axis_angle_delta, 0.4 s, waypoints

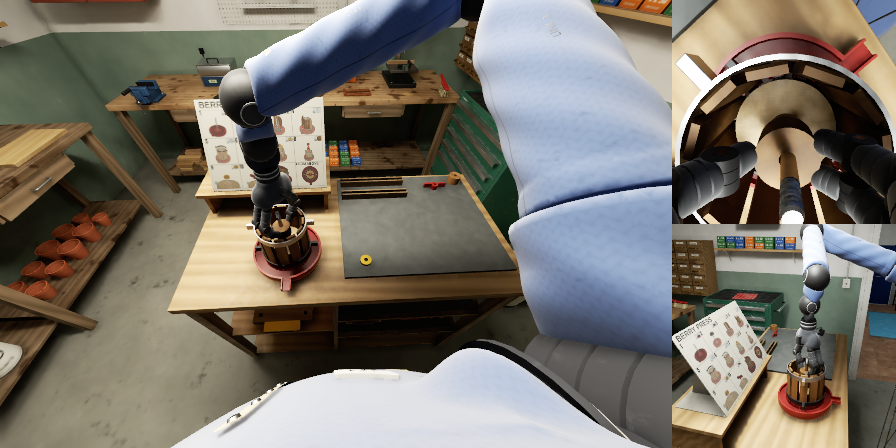R 587 66 1028, 0 1 -100, -64 76 1, 41, tips 0 -32 176, 15 31 178, -15 32 178. Base. Head -10 50. Camera 132 -17 1543, 63 -11 -77, -18 -98 0

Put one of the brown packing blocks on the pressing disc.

position: 0.0 0.0 -0.1; rotation: -0.94 0.34 0.01 0.4; gripper: 4.6; thumb: 0.0 -0.3 0.0; index: 0.0 0.2 0.0; middle: 0.0 0.3 0.0
base: 0.0 0.0 0.0
